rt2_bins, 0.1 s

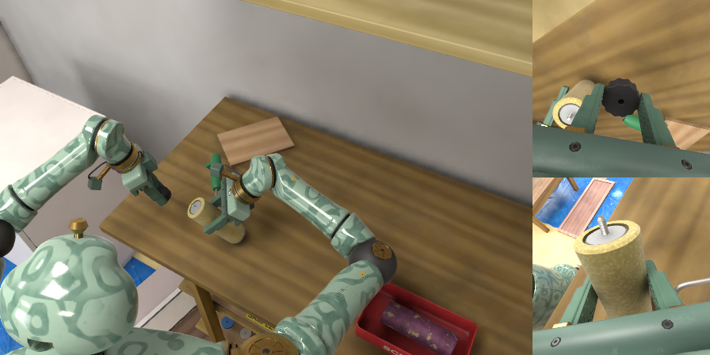R 555 -127 876, -1 72 -69, 100 1 -1, 52. L 600 -18 936, -1 -34 -94, 97 23 -9, 41. Base. Camera -103 -260 1778, 65 -1 -76, -8 -99 -6

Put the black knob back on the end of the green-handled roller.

0 128 128 128 128 128 128 157 119 121 141 118 134 139 184 128 128 128
